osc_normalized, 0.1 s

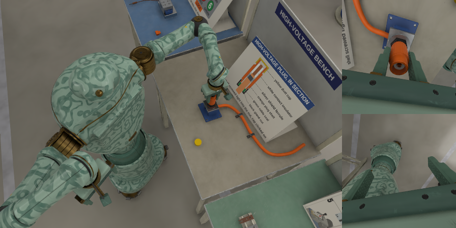R 318 -262 1233, 0 0 -100, 0 -100 0, 110. L 389 347 989, 0 -1 -100, -54 -84 0, 34. Base. Camera 622 -245 2075, -29 34 -90, 81 58 -4

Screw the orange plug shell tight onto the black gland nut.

[0.000, 0.000, 0.000, 0.000, 0.000, 0.000, -1.00, 0.000, -0.002, 0.000, 0.004, -0.004, -0.314, 1.00, 0.000, 0.000, 0.000]
